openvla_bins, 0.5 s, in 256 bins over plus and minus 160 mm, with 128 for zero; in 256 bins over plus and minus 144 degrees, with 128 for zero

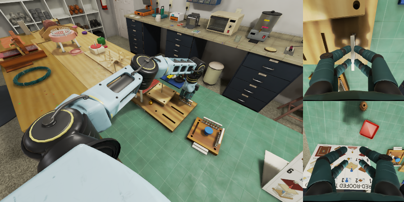R 491 252 136, 0 67 74, -83 -41 37, 26, tips 19 -22 131, 19 21 131, -19 22 131, -19 -21 131. L 216 -20 725, 0 67 74, 69 -54 48, 2, tips 19 7 130, 19 -11 131, -19 -11 131, -19 8 130. Base. Camera 591, 0 -67 -74

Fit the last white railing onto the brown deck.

128 128 128 128 128 128 59 128 128 128 128 128 128 128 128 128 128 128 128 128 115 112 128 128 128 0 128 128 128 128 128 128 128 128 128 128 128 128 128 128 128
